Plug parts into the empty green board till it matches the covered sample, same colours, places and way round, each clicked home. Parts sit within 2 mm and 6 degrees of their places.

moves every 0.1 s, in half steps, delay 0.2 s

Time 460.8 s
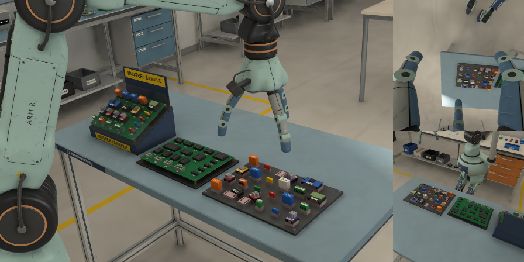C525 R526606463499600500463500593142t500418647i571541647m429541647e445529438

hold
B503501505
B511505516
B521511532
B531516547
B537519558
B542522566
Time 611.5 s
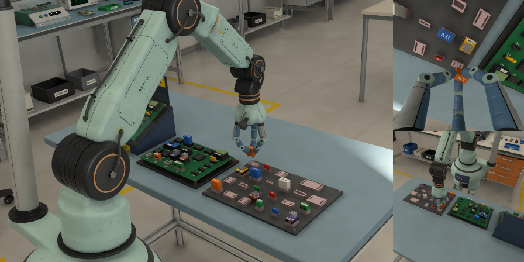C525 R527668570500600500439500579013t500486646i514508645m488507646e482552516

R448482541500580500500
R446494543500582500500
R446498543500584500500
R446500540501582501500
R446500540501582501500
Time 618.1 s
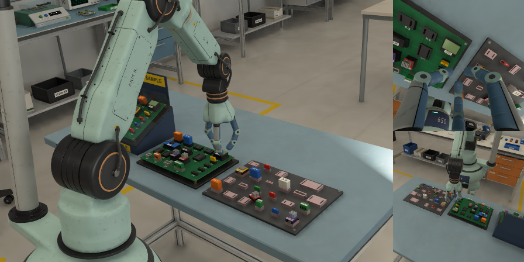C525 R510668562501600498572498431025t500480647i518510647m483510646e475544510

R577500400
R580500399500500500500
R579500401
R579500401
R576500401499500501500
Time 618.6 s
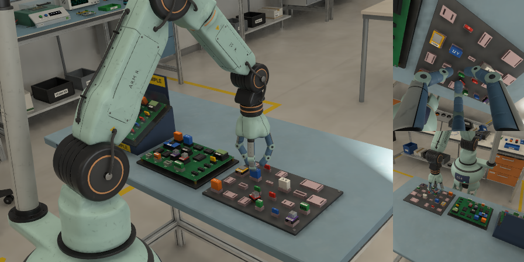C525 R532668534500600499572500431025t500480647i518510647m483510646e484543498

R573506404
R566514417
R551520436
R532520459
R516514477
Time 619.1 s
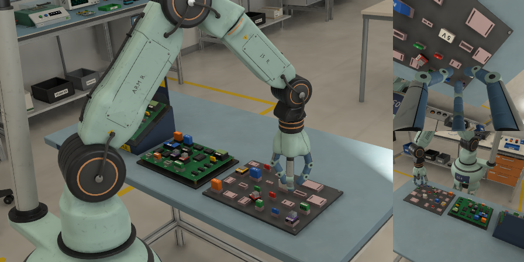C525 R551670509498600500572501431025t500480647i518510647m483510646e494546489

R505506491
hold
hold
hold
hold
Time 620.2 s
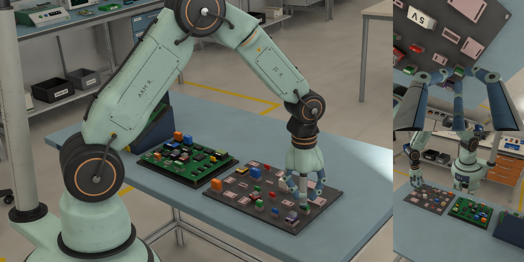C525 R554677505499600499572500431025t500480647i518510647m483510646e499550490

hold
hold
hold
Rt500505500i495497500m504498501
hold
Rt500505500i495497500m505498500
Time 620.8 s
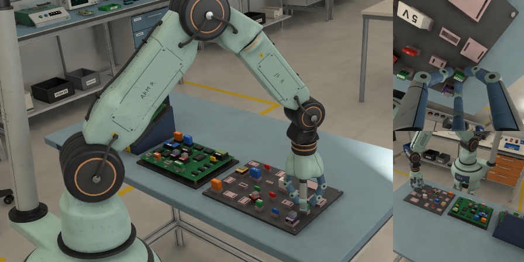C525 R554680505499600499572500430024t500480647i518510647m483510646e500551490

Rt500505500i495497500m506497500
Rt500505500i495497500
Rt500503498i495497497m505497497
R500502500t500509495i488493492m512493492
Rt500515492i481490487m519489487
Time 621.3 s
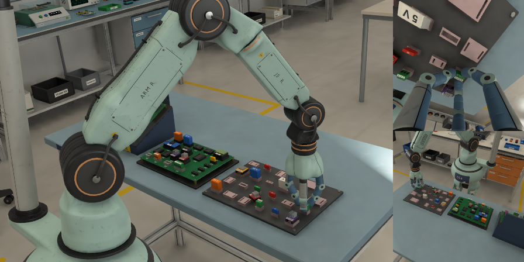C525 R554680505499600499572500430013t500486648i513507648m487508648e500551490

R500498500t500516491i480489486m521488486
R500492500t500510494i486493492m515492491
R497482500
R489466506t500510495
R477454516
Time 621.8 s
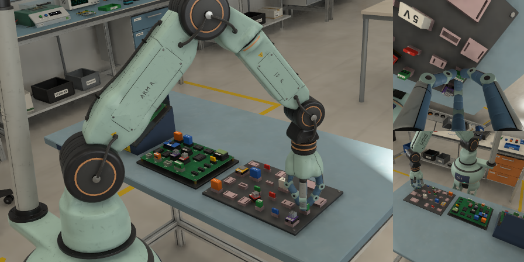C525 R554679505499600499572500430010t500487646i511506646m488506647e499550490

R457450534
R437454550
R419470564
R406484571500500500500i485493492m516492491
R402494576t500512494i483492490m518491489
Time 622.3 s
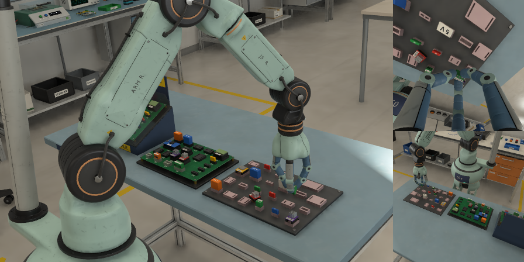C525 R543667514500600499572499430010t500487646i511506646m488506646e486541491

R402498576t500514492i481491488m520490487
R402500576i480490487
R404500574m520489487
R402502576500500500500
R401500577
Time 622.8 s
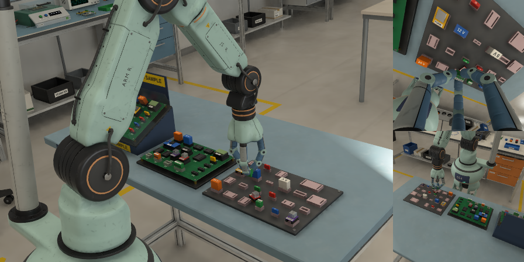C525 R516666534501600498572498431009t500488645i511506646m488507646e473537498

R402500576
R402502576
R402502576
R402500576
R404504574499500501500
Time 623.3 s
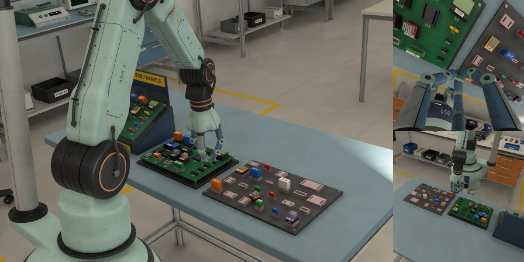C525 R490666555502600498572497431009t500488645i511506646m488506646e463537506

R409512571
R426524559
R442534545
R467532527
R485522513t500511495i483492490m518491489
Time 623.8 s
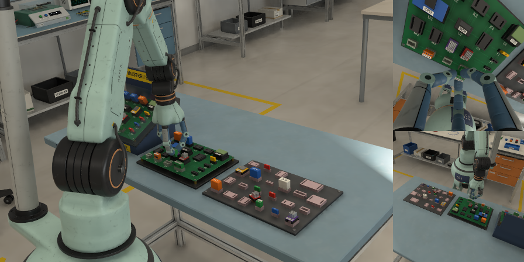C525 R467670572502600496572496431009t500488645i511506646m488506646e456543518

R494512503t500510495i485493491m516492490
Rt500509496i486494492m515493491
hold
hold
hold
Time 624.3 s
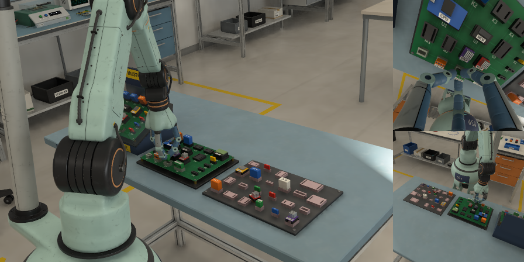C525 R463674575501600497572497431010t500487646i511506646m488507646e455545521

R501502499501500499500
R501504499
R500506500
R501510501
R501516501
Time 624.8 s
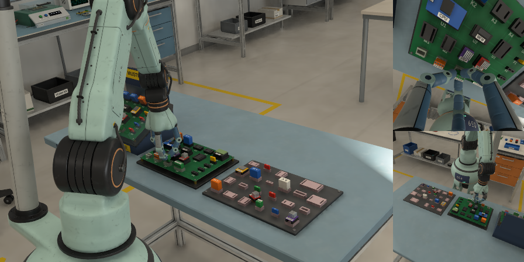C525 R464674575502600498572497431010t500487646i511506646m488507646e455545521

R500520500
R500522500
R500522500t500510495i485493492m517493491
R501522499t500512494i484491490m517490490
R501518499t500513493i482490489m519489489
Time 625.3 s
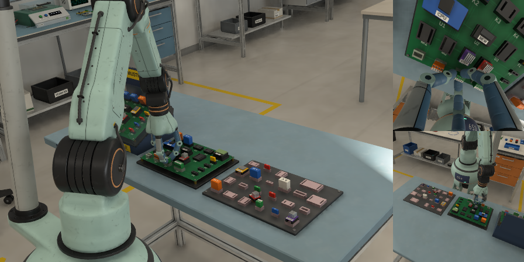C525 R463678575502600498572497431009t500488645i511506645m488507646e456547523

R501506499t500514493i481489488m520489488
R501496499
R501496499
hold
hold
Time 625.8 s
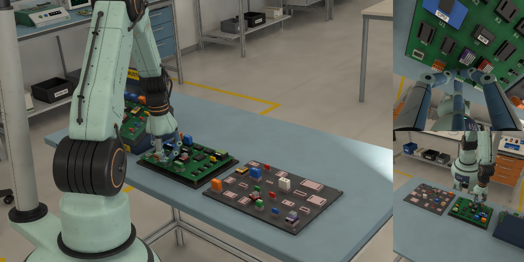C525 R464677575502600498572497431009t500487646i511505646m488506646e456547522

Rt500508496i490495494m510495494
R500496500t500501500i499500500m501500500
Rt500498500i502501500m498501500
Rt500496500i503502500m497502500
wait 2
Rt500499500i501501500
Rt500499500i501501500m499501500
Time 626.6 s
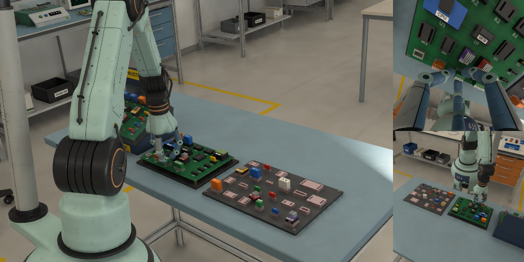C525 R464676575502600498572497431018t500483646i515508646m484508646e456546522

R500496500t500499500i501501500
R500490500t500499500
R503478497i501501500
R505464494
R516460482
R534468466
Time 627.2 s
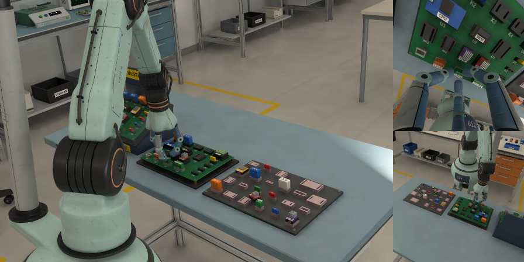C525 R464672574502600498572497431021t500482646i516509646m484509646e455544519

R540482460499500499500
R533496468
R522502479
hold
hold
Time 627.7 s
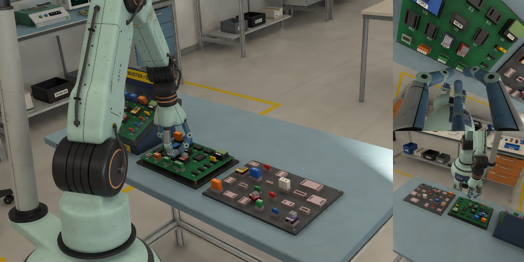C525 R472667566502600497572497431021t500482646i516509646m484509646e458539512

hold
Rt500496502i503502502m497502502
Rt500481505i516509505m484510505
Rt500459505i535520505m465521505
Rt500448500i546527500m454527500
Rt500461496i539523495m461522495
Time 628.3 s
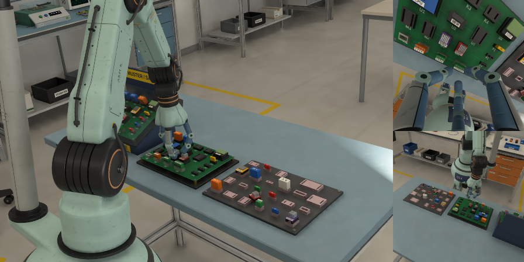C525 R472667566503600497572496431045t500469650i526515650m474515650e458539512

Rt500476494
Rt500489496m491505496
hold
hold
Rt500501501
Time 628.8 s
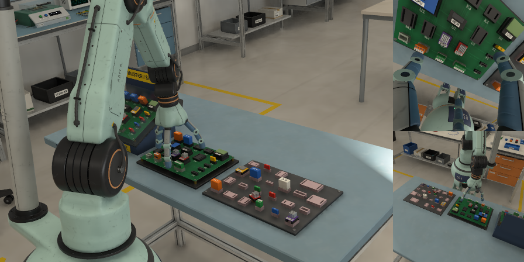C525 R472667566503600497572496431142t500418646i571541647m430540647e458539512

R501496499t500514501i490494500m510495500
R503490497500498500500m510494500
R512488487500496500500t500510499i491495499m509495499
R526490472500494500500t500506499i491495499m509495499
R544494456500488503500t500505500i490494500m510494500
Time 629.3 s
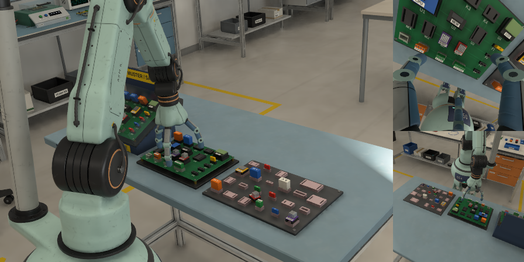C525 R473666566503600497573496432125t500430647i561535647m439535647e458538510

R562498440500482503500t500505500i490494500m511494500
R574500427500480500500t500506500i489494500m511494500
R581500419500478500500t500507500i490494500m510494500
R582500418500478500500t500508500i490494500m510494499
R583500416500478500500t500509500i490494496m510494495
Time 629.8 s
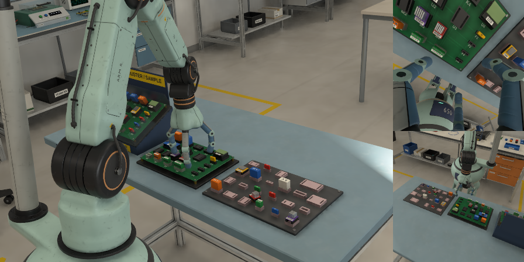C525 R488665550501600498582498443096t500439647i547527647m454527646e463535501

R583500416499478499500t500509500i490494492m510494491
R583500416497478500500t500509500i488493487m512493488
R582500418499478501500t500511496i490494490m510494491
R582500418500478500500t500512491i491495494m509495495
R572508428499480499500t500511488i491495498m508495498
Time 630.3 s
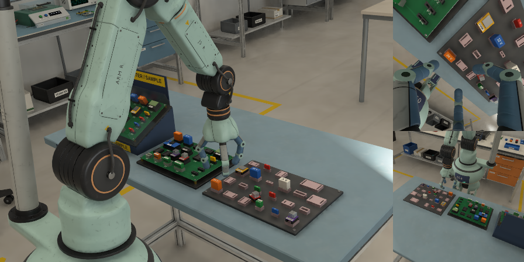C525 R510665528500600499592500461059t500453647i529516636m472516636e471534492

R557520441499484499500t500512490i495497499m505497499
R541532462499488499500t500510494i496498500m504498500
R523542478t500508498
R510542490499498499500t500505499i498499500
R503530497t500504500
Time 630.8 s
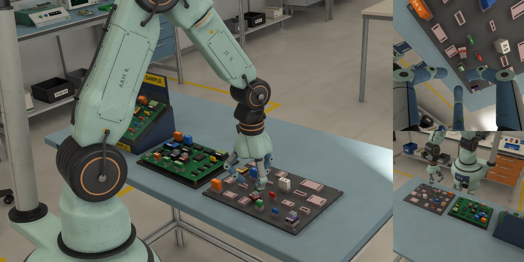C525 R526670512499600500597501475032t500472633i520511633m481511632e481538490

R500516500t500503500
R500506500t500504499i497498498m503498498
Rt500502500i500500501m501500500
Rt500502499i497498498m504498498
Rt500500501i501501501m499501501
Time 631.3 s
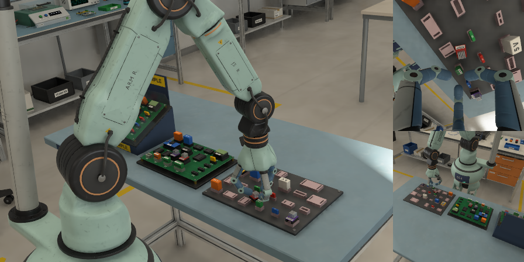C525 R526676511500600499597500475025t500479632i517510632m483510632e484540492

hold
Rm498501501
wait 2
R499510501500498500500
R497522500
R499528499
R500526500
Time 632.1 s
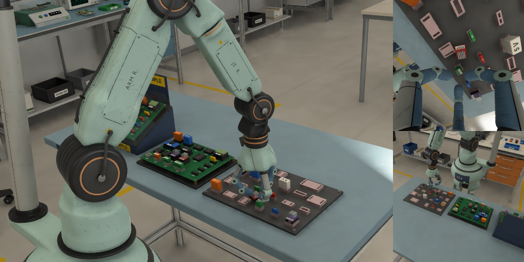C525 R526677512500600499597500476026t500479633i518511633m482510632e485541492

R500520500
R500512500
hold
hold
R500500500
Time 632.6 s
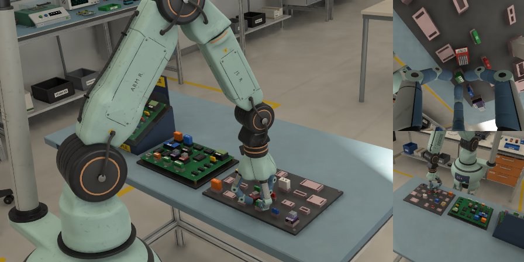C525 R526682511500600499597500476026t500479633i518511633m482510632e488544494

hold
Rt500506500i496497500m504497500
hold
R500500500499500501500t500505500i496497500m504497500
Rt500504500i495497500m504498500
Rt500504500m504498500
Rt500502498i496498497m504498497
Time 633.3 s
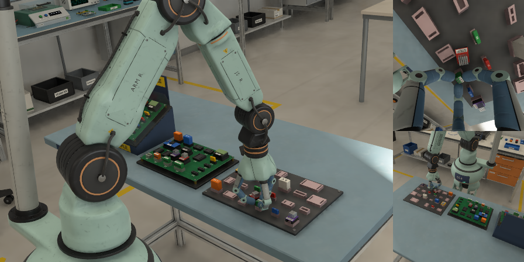C525 R526682511499600499597501476015t500485633i514508633m486508633e488544494

Rt500507494i489494491m511494491
Rt500512490i483490485m517491485
Rt500513490i482490484m518490485
R500492500t500512491i482490485
R499482501500498500500
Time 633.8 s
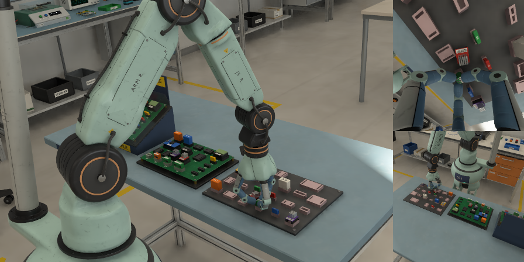C525 R526682511499600499597501476012t500487632i512507632m488507632e488544494

R493466507500492500500
R482456516500482500500
R467456532500464500500
R454464547500446500500
R443476561501432501500
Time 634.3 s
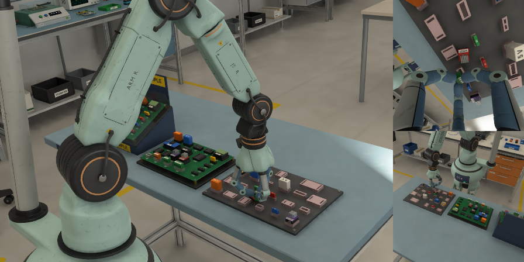C525 R523674514500600499599500486012t500487632i512507632m488507632e480538492

R434490567501424501500
R429498570501418501500
R429500570501420501500
R430500572501420501500
R430500572500420500500
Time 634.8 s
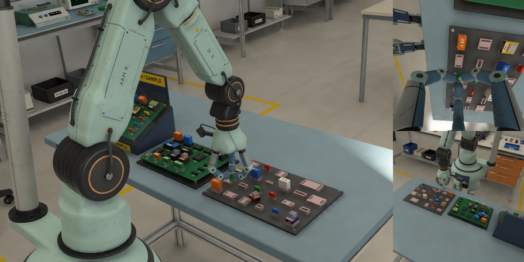C525 R507670531500600499585500553012t500487632i512507632m488507632e471536497

R429500570501420501500
R429500570501418501500
R430500572501418501500
R430500572501420501500
R429502570501420501500
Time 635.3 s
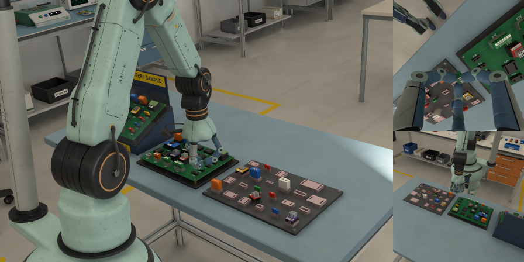C525 R488670551500600500524500597012t500487632i512507632m488507632e464538506

R429502570501420499500
R429500570501420499500
R430500569501420501500
R429500570501418501500
R430500569500420500500
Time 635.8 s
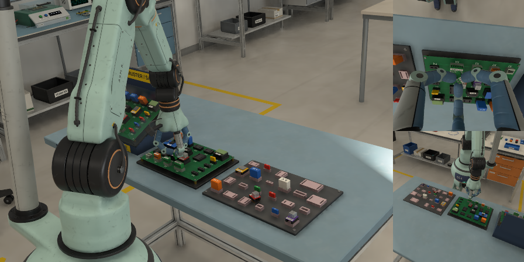C525 R468670570501600500450500587012t500487632i512507632m488507632e457542516

R434500565501424499500
R444504557501434499500
R456514544500450500500
R470524529501466501500
R485524513501482501500
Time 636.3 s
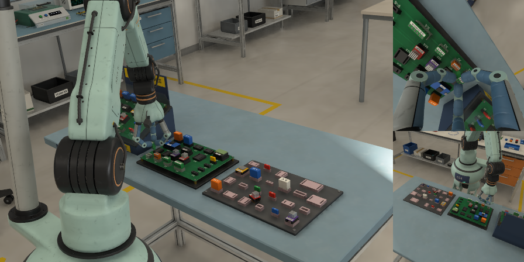C525 R451671587501600500406501535012t500487632i512507632m488507632e449548526

R497518503
R501510501
hold
hold
hold
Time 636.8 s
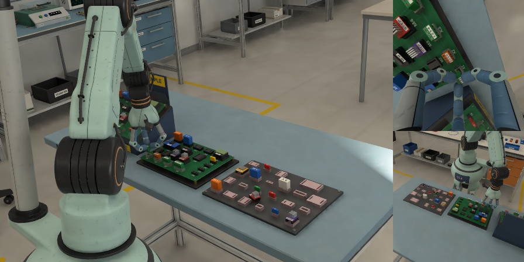C525 R449676590501600501403500524012t500487632i512507632m488507632e449551529

hold
R501504499501500501500
R501508499503500503500
R501508499502500504500
R500510500
R500516500
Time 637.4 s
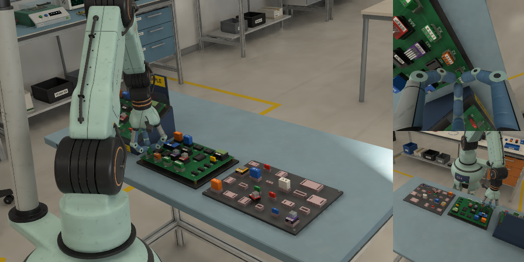C525 R449677590499600502403498524012t500487632i512507632m488507632e450551529

R500520500
R500522500
R500524500t500511493i482489485
Rt500512492i482490486
hold
